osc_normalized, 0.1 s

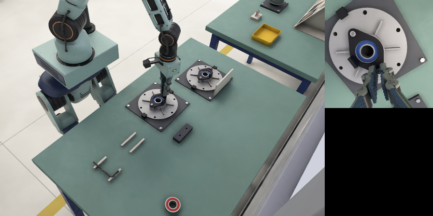R 350 186 923, 0 0 -100, -96 28 0, 8. Camera 837 -452 1769, -39 51 -77, 75 66 5

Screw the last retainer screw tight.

[0.000, 0.000, 0.000, -0.004, -0.001, -0.345, 1.00]
